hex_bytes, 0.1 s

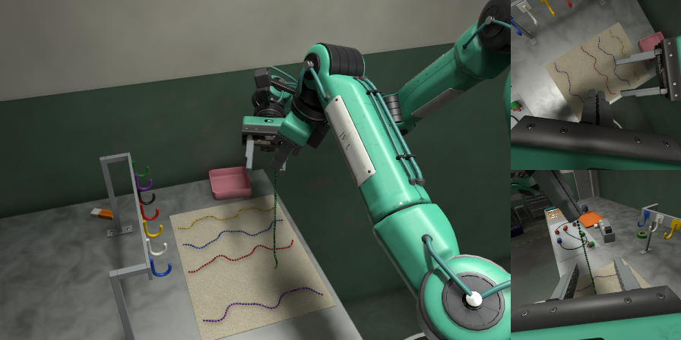R 22 527 741, -7 30 -95, -100 -2 7, 56. L 42 463 669, -36 92 16, 39 0 92, 2. Camera 761, 0 58 81, 100 0 0

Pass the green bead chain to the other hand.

7BD7F485C8207E48147C98797CF74C7E9807834FFF
